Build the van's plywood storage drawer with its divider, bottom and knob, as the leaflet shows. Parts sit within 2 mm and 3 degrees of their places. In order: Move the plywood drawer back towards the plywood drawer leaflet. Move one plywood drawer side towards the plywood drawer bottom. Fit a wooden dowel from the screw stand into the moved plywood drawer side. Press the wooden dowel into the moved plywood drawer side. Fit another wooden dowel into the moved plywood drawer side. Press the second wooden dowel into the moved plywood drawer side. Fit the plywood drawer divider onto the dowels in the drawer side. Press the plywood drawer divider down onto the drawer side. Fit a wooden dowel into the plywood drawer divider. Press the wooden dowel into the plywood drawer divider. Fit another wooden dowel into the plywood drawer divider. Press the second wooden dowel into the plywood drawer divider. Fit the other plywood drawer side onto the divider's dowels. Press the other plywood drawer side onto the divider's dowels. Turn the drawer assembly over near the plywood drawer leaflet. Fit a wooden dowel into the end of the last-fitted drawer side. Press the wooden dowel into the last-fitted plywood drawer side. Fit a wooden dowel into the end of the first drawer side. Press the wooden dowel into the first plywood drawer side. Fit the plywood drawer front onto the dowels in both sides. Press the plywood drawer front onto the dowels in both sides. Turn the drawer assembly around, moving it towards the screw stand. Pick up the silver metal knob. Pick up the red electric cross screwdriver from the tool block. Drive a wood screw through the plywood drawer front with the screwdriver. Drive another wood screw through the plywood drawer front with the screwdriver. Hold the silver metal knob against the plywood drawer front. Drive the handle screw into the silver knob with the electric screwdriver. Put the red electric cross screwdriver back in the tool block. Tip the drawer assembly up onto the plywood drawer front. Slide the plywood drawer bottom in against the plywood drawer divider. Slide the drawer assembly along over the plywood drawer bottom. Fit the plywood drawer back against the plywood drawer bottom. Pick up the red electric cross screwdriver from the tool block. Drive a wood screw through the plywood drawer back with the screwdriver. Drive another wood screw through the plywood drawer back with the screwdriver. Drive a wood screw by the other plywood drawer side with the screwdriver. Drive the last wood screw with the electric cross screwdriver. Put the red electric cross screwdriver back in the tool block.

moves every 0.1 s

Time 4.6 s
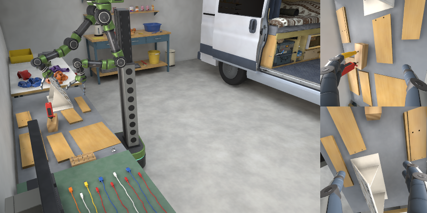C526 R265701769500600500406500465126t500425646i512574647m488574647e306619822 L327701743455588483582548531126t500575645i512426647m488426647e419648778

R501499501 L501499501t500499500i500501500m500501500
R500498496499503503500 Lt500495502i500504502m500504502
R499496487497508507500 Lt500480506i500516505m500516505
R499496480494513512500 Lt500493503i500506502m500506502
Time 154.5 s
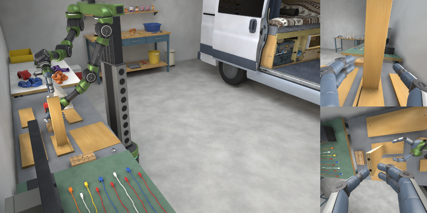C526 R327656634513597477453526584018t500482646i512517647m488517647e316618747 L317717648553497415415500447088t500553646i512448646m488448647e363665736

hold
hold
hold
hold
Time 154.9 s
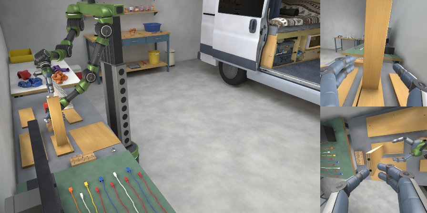C526 R327656633513597477453526584018t500482646i512517647m488517647e316618747 L317717647553498415415500447088t500553646i512448646m488448647e363665736

R491496504 L508499510t500494500i500507500m500506500
R481492506 L518499518t500488500i500513500m500512500
R467487509 L528499529t500488500i500513500m500512500
R457484512 L533499534t500488500i500513500m500512500
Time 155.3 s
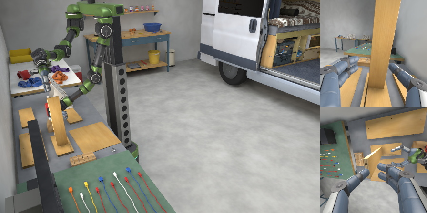C526 R319653635513596477453526584018t500482646i512517647m488517647e313619748 L324717654553498415415500447066t500542646i512460646m488459647e371669741

R448481514 L531499532t500488500i500512500m500512500
R443479515 L524499525499500499500t500488500i500512500m500512500
R445480513 L514499515t500488500i500512500m500512500
R452483511 Lt500488500i500512500m500512500
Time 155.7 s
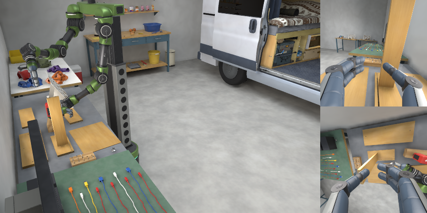C526 R302647639513596477453526584018t500482646i512517647m488517647e303618749 L331717661553497415415500447041t500530646i512472646m488471647e383672748

R464487509 Lt500489500i500511500m500512500
R475490507 Lt500488496i500508498m500509498
R487493505 Lt500497500i500502500m500503500
R494496504 Lt500491497i500507498m500507498
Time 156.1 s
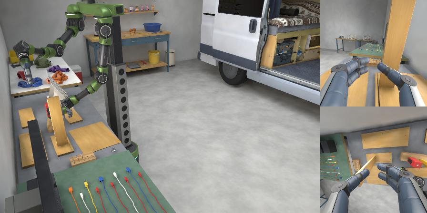C526 R292643641513596477453526584018t500482646i512517647m488517647e298617749 L331717662553497415415500447018t500517644i512482645m488482646e383672749

Lt500479491i500517494m500517494
Lt500497499i500502499m500503499
Lt500508503i500495502m500495502
Lt500514506i500491504
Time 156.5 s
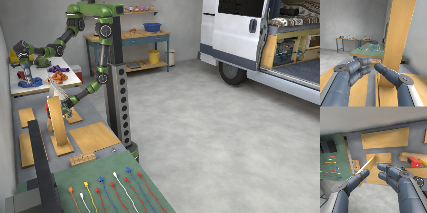C526 R291643641513596477453526584018t500482646i512517647m488517647e298617750 L332717662553497415415500447010t500513643i512486645m488486645e383672748

hold
hold
B500501501
B496506510
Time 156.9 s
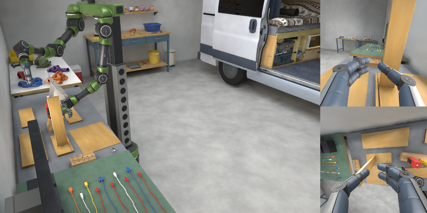C526 R292643641513596477453526584018t500482646i512517647m488517647e298617749 L332717661554497416416500446017t500518645i512483646m488483646e384672748

B488516526
B480527542
B475534554
B472538561
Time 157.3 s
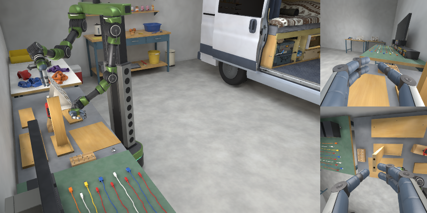C526 R331643629516596479442527577018t500482646i512517647m488517647e318617740 L367717655565497424424500435018t500518645i512483646m488483646e403673749

B472538561
B475533554
B481525542
B489515525
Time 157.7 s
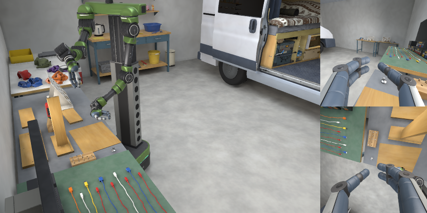C526 R377643623518597482431526567018t500482646i512517647m488517647e348617729 L409717654575497434434500425018t500518645i512483646m488483646e430672752

hold
hold
L497500500500500500500
hold
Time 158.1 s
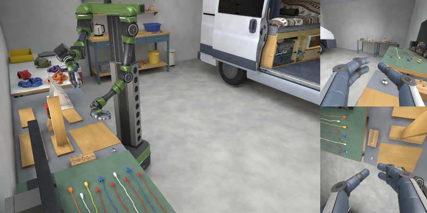C526 R374643623519596482431526567018t500482646i512517647m488517647e350617728 L407717654575497434434500425018t500518645i512483646m488483646e432672752

hold
hold
hold
hold
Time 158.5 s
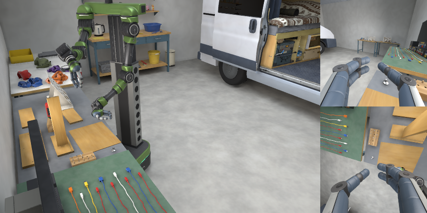C526 R377643623519597482431526567018t500482646i512517647m488517647e350617728 L409717654576497435434500424018t500518645i512483646m488483646e433672753

hold
hold
L500499501
hold
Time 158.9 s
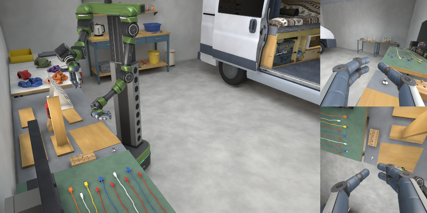C526 R376643623519596482431526567018t500482646i512517647m488517647e350617728 L408717654575497434434500425018t500518645i512483646m488483646e433672752

R500499503 L501499502
R492501503 L501497504500498505500
R480503504499501499500 L501494506500496513500
R463506506498502498500 L503490510500492524500
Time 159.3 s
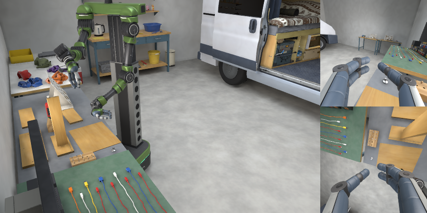C526 R374644623519596482431526567018t500482646i512517647m488517647e349618729 L409717655577502436436496423018t500518645i512483646m488483646e434673753

R448509508497503498500 L503488513500489534500
R437511510497503497500 L500491514500486541500
R431512510497503497500 L496495513499484545500
R428513510497504497500 L490499511498482546500
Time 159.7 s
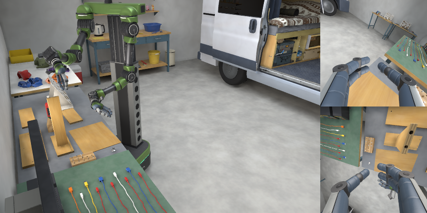C526 R350648625522595477435532569018t500482646i512517647m488517647e339624733 L409715660575543450461467414018t500518645i512483646m488483646e437673757

R427513510497504497500 L485500508498480545500
R432512510497504498500 L479500506497479545500
R439511509497503498500 L474499504496478544500
R453509507498502498500 L470496502495477544500
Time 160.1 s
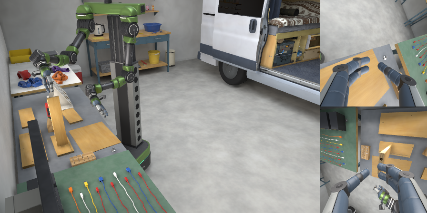C526 R329652628523593473439536570018t500482646i512517647m488517647e327628737 L402716662556574463500455411018t500518645i512483646m488483646e436673755

R466506506 L467493500495477543500
R481503504499501499500 L465490497495475542500
L464487495495474542500
L462483492495472541500
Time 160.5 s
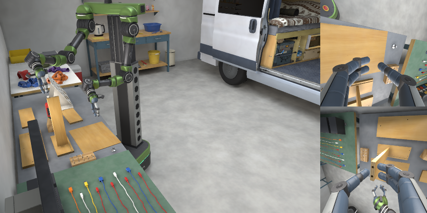C526 R320654629525593471440538571018t500482646i512517647m488517647e322628738 L387713661516594469554465424018t500518645i512483646m488483646e432672751

L462480489495471540500
L462476486495470539500
L464474484496469539500
L466471482496468538500
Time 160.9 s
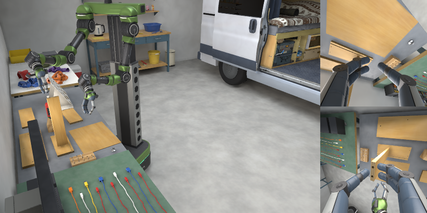C526 R320654629525593471440538571018t500482646i512517647m488517647e322628738 L373705655483591463588497452018t500518645i512483646m488483646e427671746

L468468480497467537500
L471467478498466536500
L474466477499465535500
L478465476501464534500
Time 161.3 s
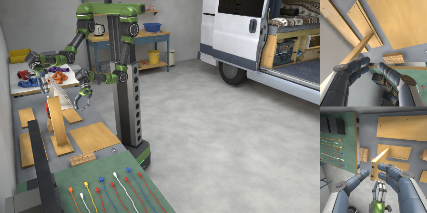C526 R320654629525593471440538571018t500482646i512517647m488517647e322628738 L362693647464578449593537491018t500518645i512483646m488483646e423668739

L481465475502463533500
L484466475504463532500
L487467476505462532500
L490468477507462531500
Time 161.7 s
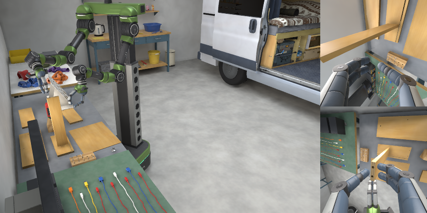C526 R320654629525593471440538571018t500482646i512517647m488517647e322628738 L356681637462566435566568531018t500518645i512483646m488483646e418664731

L492469478508461530500
L494471479511461529500
L495473481513461528500
L495476484516461527500
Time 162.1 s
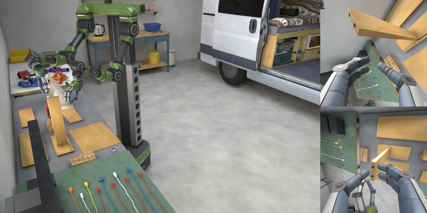C526 R320654629525593471440538571018t500482646i512517647m488517647e322628738 L354672630473564428517577562018t500518645i512483646m488483646e414660723

L496478487518462526500
L495480490520463525500
L495481493522463525500
L493482496526464524500
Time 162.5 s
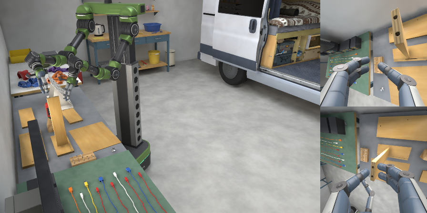C526 R320654629525593471440538571018t500482646i512517647m488517647e322628738 L352666626483572433470561574018t500518645i512483646m488483646e411654714

L491483499528466523500
L488482503531468522500
L486482506533470521500
L485481508537472519500
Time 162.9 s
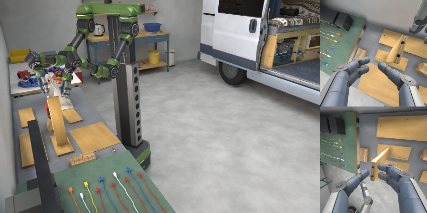C526 R320654629525593471440538571018t500482646i512517647m488517647e322628738 L348660627483588456429520567018t500518645i512483646m488483646e410646706

L485481510539475518500
L485483509539479516500
L486487508538483514500
L489492505531488511500
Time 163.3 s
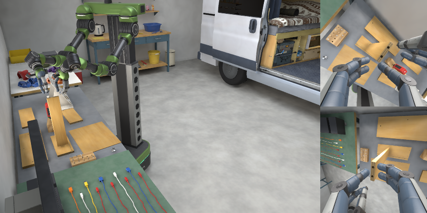C526 R320654629525593471440538571018t500482646i512517647m488517647e322628738 L342654630470595500413473541018t500518645i512483646m488483646e410638697

L493497503522492508500
L496499502512496505500
L498499502506498502500
hold
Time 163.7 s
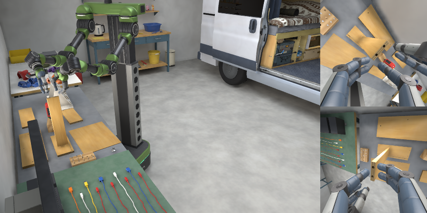C526 R320654629525593471440538571018t500482646i512517647m488517647e322628738 L340654631465593513413462531018t500518645i512483646m488483646e411635694

hold
hold
L500500501
hold
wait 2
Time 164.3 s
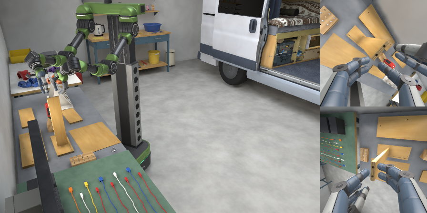C526 R320654629525593471440538571018t500482646i512517647m488517647e322628738 L340654631465593513413463531018t500518645i512483646m488483646e411634693

R500508501500500501500 L500508502
R500517501 L500517502
R500520501 L500520502
R500516502 L500516501
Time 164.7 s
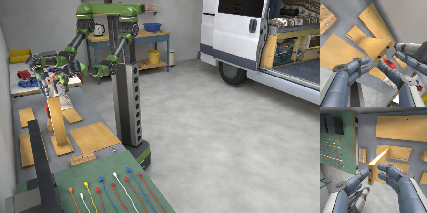C526 R320659628524593472440537571018t500482646i512517647m488517647e322629739 L340660631465593513413463531018t500518645i512483646m488483646e411636694

R500512502 L500512501
R500510502 L501510502
R500509502 L501509502
R500509502 L500509502
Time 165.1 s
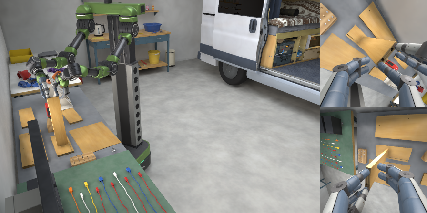C526 R320663628524593472440537571018t500482646i512517647m488517647e323630739 L340663631465593513413463531018t500518645i512483646m488483646e412637695

R500509502 L500508501
R500511502 L500511502499500500500
R500514501 L500514501
R501517501 L500517501
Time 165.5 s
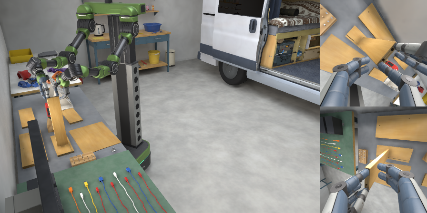C526 R320664629524592470440539570019t500481645i512517647m488517647e322630739 L340664631463592511413461532019t500519645i512483646m488483646e412637695

R501520500 L499520500t500499501
R501522500 L499522500
R500523499t500502501 L498523500
Lt500498501
